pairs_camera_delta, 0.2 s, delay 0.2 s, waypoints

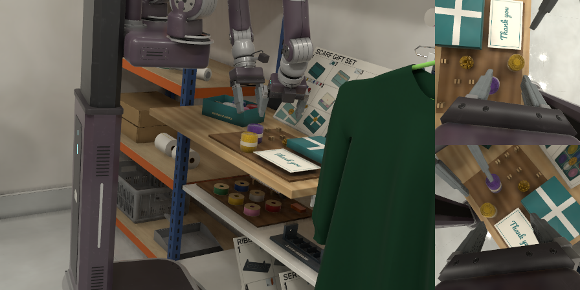R 176 -93 1739, -13 67 73, 99 6 12, 94. L 100 -109 1850, 12 98 -13, -90 5 -44, 61. Base. Camera 568, 10 -95 -30

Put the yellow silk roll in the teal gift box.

R: position x=+0 y=+0 z=+0 rotation rx=-0.1 ry=-0.1 rz=+0.2 | L: position x=+1 y=+23 z=-51 rotation rx=-0.8 ry=+5.9 rz=+1.8 | base forward=+0 left=+0 turn_left=+0.0
